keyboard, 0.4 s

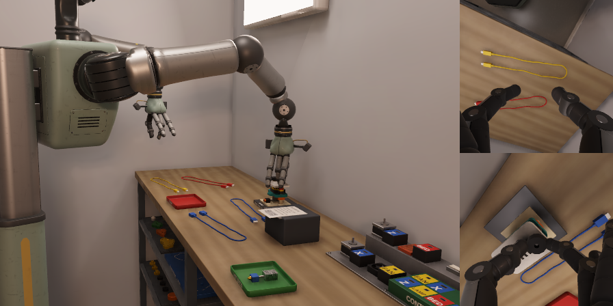R 178 325 1432, 0 100 0, -38 0 -93, 20, tips 0 -19 145, 23 89 140, 0 18 146, -23 78 145. L -298 222 1757, 1 100 -1, -64 1 77, 39, tips 0 29 145, 23 -102 129, 0 -28 146, -23 -103 129. Base. Camera 431, 0 16 99, 100 -2 0

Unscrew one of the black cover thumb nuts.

R> q48 x15 thumb 0 -1 1 middle 0 0 1
